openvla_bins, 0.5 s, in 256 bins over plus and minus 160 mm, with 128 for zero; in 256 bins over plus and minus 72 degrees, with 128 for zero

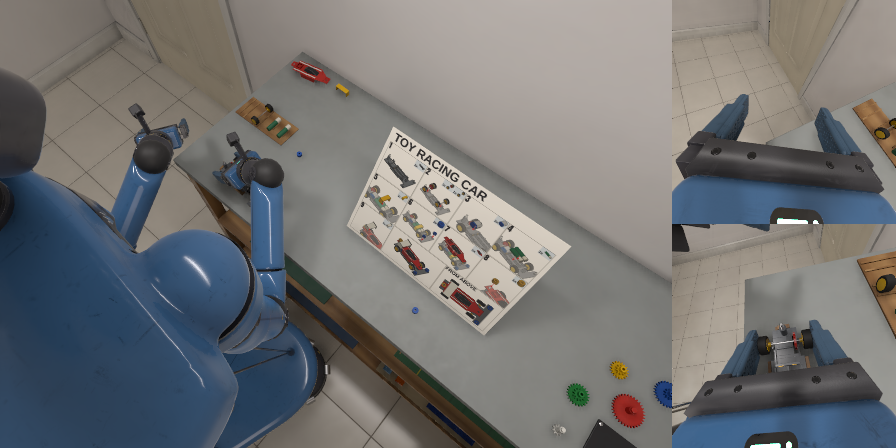R -289 -155 1145, -59 -19 79, 65 -69 31, 69. L -454 -251 1128, -22 -46 86, 96 -27 10, 94. Base. Camera 1002, -2 -43 -90

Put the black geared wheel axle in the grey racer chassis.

128 131 135 128 128 128 160 128 128 128 128 128 128 255 128 128 128
